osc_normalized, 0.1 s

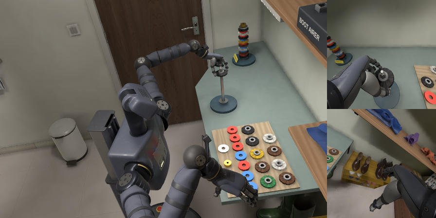R 460 -280 387, 0 0 -100, 100 0 0, 96, tips 15 -12 123, 21 106 124, 4 106 125, -13 107 122, -28 104 102. L 340 649 251, 30 -39 -87, -76 -65 3, 45, tips 15 -5 125, 15 -86 126, 6 -45 63, -10 -43 56, -22 -41 51. Camera 511 -873 1256, -28 73 -62, 96 21 -18

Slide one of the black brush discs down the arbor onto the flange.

[0.000, 0.000, 0.000, 0.000, 0.000, 0.000, -1.00, 0.000, 0.000, 0.000, 0.000, 0.000, 0.000, 0.000, 0.000, 0.000, 0.000, 0.000, 0.000, 0.000, 0.000, 0.000, 0.000, 0.000, -0.140, 0.000, 0.000, 0.000, 0.37, 0.000, 0.000, 0.000, 0.000, 0.000, 0.000, 0.000, 0.000, 0.000, 0.000, 0.000, 0.000, 0.000, 0.000, 0.000]
